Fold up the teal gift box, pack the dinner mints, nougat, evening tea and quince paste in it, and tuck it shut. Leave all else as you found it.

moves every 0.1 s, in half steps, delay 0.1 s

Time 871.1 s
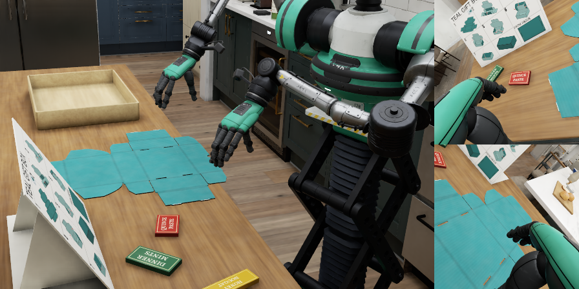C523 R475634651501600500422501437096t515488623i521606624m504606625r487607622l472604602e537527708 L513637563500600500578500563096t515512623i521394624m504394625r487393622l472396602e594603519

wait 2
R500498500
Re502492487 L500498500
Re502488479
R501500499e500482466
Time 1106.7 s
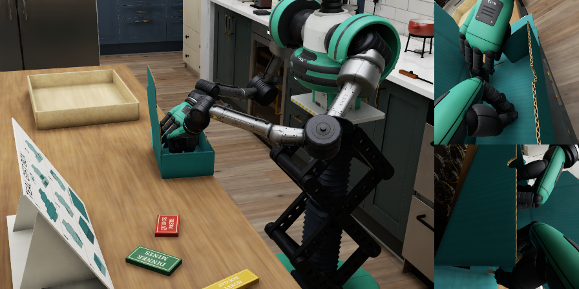C523 R464669654437578496487484402023t515528624i521566625m504567625r487566622l473567609e546653744 L481672627502600499561498421000t516452623i524453624m507450624r490457557l479459552e571631576

R493500493
Rr500503501l498503500
R497498500t501497500i500503500m500503500r500507501l498506500
R503488506500498494500t501490500i500509500m500508500r500512501l498510501
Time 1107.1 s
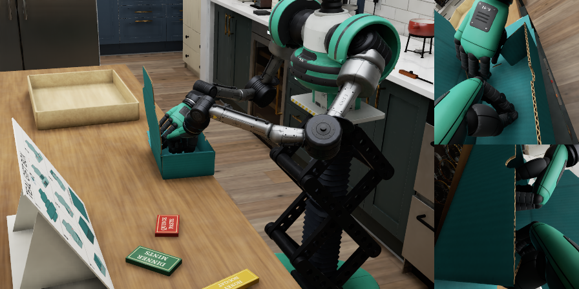C523 R463669652437578496487485402026t515526624i521567625m504567625r488565621l474567609e544653742 L481672627502600499561498421000t516452623i524453624m507450624r490457557l479459552e571631576

R508476514499498487500t500485500i500513500m500513500r500520500l498515500
R515460524495498477500t500484500i500516500m500516500r501519500l498525498
R522448534490500470500t500484500i500517500m500517500r500516499l499524495
R524446536488502467500t500484500i500517500m500517500r500518499l501514496
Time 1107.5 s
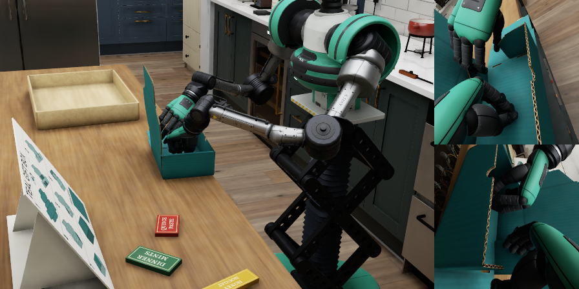C523 R466663656447584493486484402058t515510624i521583626m504583625r488586622l471591608e542651745 L481672627502600499561498421000t516452623i524453624m507450624r490457557l479459552e571631576

R524450533485504467500t500484500i500514501m500517500r499518498l501508496
R522454531483506469500t500485498i500513498m500516499r500511500l500507496
R521458530485506470500t500491498i500509498m500510499
R515468524488506476500i500505499m500504500r500502501
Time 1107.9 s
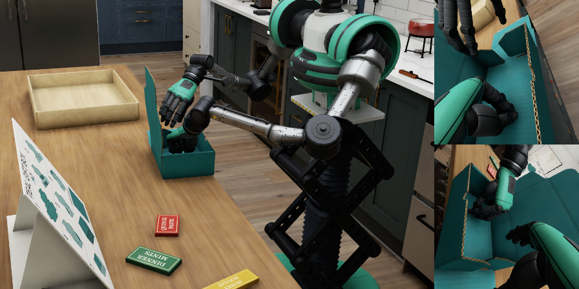C523 R473651663469594484478476405096t515489623i521604624m504606625r488605621l472603603e541649750 L481672627502600499561498421000t516452623i524453624m507450624r490457557l479459552e571631576

R510478516492504483500e501502499
R506488509496502490500
R501496501
hold
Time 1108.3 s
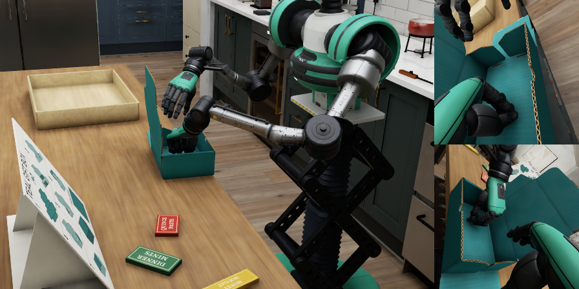C523 R475648666476595480474474407096t515488623i521606624m504607625r488607621l473603603e541650749 L481672627502600499561498421000t516452623i524453624m507450624r490457557l479459552e571631576

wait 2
Ri501500500r500492501l499500500
Ri502500500m501500500r500467497l501480506
Rm502500500r501440474l505449498
Rr502447449l507439470
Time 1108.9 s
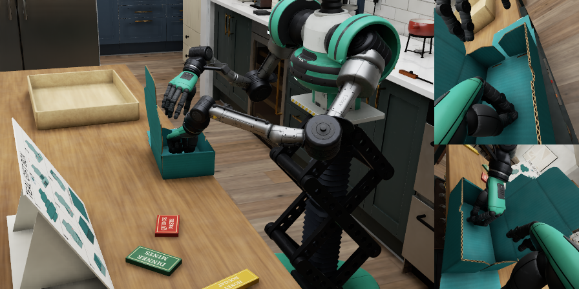C523 R475648666476595480474474407096t515488623i523604625m505607625r489567615l474577609e541649749 L481672627502600499561498421000t516452623i524453624m507450624r490457557l479459552e571631576

Rr501473455l504462452
Ri501502499m501500500l501489464 Lm498510494
Rr501500492l500501487 Lt504478487m497509494
Rr500500495l501500498 Lt504479487i497509496m497509495
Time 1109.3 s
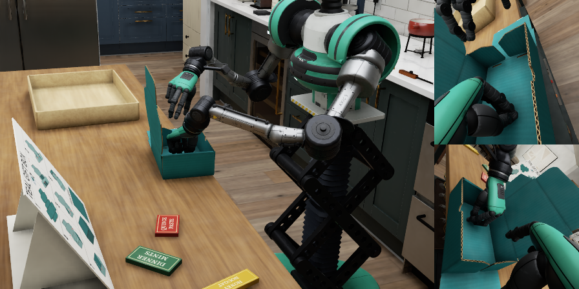C523 R475648666476595480474474407096t515488623i523602625m506607625r490540570l478538563e541649749 L481672627502600499561498421000t515451622i524453624m505450624r490457557l479459552e571631576

Rl501500498 Lt505474483i496512494m499512493
Lt505481488r500500499
L504518493l500500499
Rl500500499 Li500508496m500501501
